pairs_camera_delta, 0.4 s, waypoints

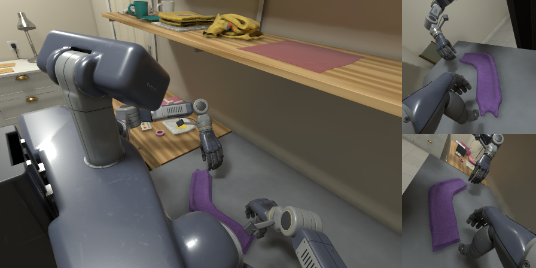R 170 290 691, -6 77 63, -21 -63 75, 52, tips 15 13 124, 21 80 126, 4 80 125, -13 81 122, -27 83 109. L 27 124 922, 0 86 50, -38 -47 80, 52, tips 15 -13 125, 21 -80 125, 4 -81 125, -13 -81 122, -28 -83 109. Base. Camera 1495, 4 -82 -57

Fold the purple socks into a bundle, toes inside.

R: position x=-17 y=+8 z=-9 rotation rx=+0.9 ry=-20.7 rz=-14.3 thumb thumb_x=+0 thumb_y=+0 thumb_z=+0 index index_x=+0 index_y=-1 index_z=+0 middle middle_x=+0 middle_y=+1 middle_z=+0 ring ring_x=+0 ring_y=-1 ring_z=+1 little little_x=+0 little_y=-1 little_z=+0 | L: position x=-18 y=+3 z=-1 rotation rx=-0.7 ry=+18.3 rz=+12.9 thumb thumb_x=+0 thumb_y=+0 thumb_z=+0 index index_x=+0 index_y=+0 index_z=+0 middle middle_x=+0 middle_y=+1 middle_z=+0 ring ring_x=+0 ring_y=+0 ring_z=-1 little little_x=+0 little_y=+0 little_z=+0 | base forward=+0 left=+0 turn_left=+0.0
